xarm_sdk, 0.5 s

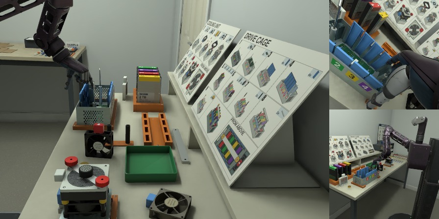R 421 -27 136, 2 -3 -100, 95 -31 3, 60, tips 12 -10 103, 13 89 104, 6 36 62, -8 34 56, -18 33 50. Base. Camera 244 -1042 458, 43 82 -37, 89 -44 6
arm.set_servo_cartesian([420.8, -27.1, 136.5, 178.2, 1.1, 71.9])
arm.set_gripper_position(635)
arm.move_thumb(12.3, -10.1, 103.3)
arm.move_index(12.7, 89.1, 103.8)
arm.move_middle(5.6, 36.3, 62.2)
arm.move_ring(-8.0, 33.8, 55.7)
arm.move_little(-18.0, 33.0, 49.7)
base.move(0.0, 0.0, 0.0)

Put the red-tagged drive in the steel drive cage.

arm.set_servo_cartesian([440.6, -20.3, 168.3, 178.1, 1.5, 83.9])
arm.set_gripper_position(408)
arm.move_thumb(12.3, 6.4, 104.5)
arm.move_index(12.7, 76.4, 105.0)
arm.move_middle(5.4, 36.5, 62.7)
arm.move_ring(-8.0, 33.6, 55.0)
arm.move_little(-17.9, 33.0, 49.8)
base.move(0.0, 0.1, 0.0)
